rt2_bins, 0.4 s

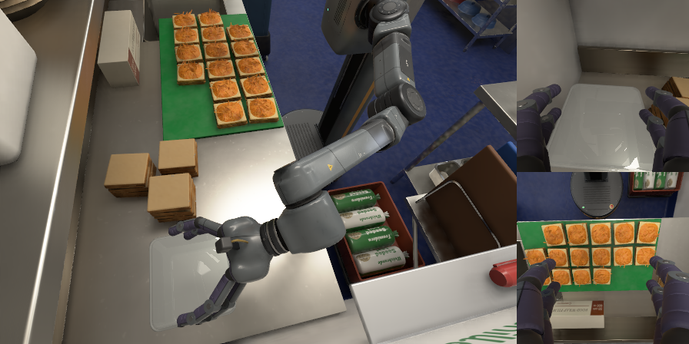R 532 57 372, 0 0 -100, 0 100 0, 151, tips 22 -87 176, 22 87 176, -22 87 176, -22 -87 176. L 759 840 211, 86 4 -52, 5 -100 0, 140, tips 22 80 176, 22 -80 176, -22 -84 176, -22 76 177. Camera 670 931 731, -15 -47 -87, -98 21 6

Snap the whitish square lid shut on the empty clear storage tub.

0 128 127 128 128 128 128 0 128 128 128 128 128 128 128 128 128 128 128 128 74 109 160 128 128 128 0 128 153 113 128 102 114 128 105 115 128 157 113
